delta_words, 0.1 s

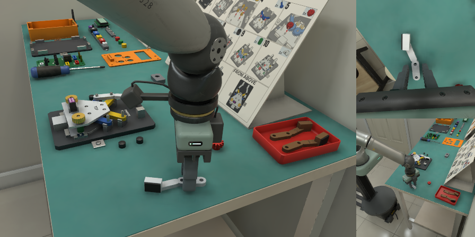R 26 346 386, 0 100 0, -5 0 100, 27. Camera 363, 1 52 85, 100 -3 0

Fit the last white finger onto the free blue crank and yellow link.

R down 3 tipaway 0
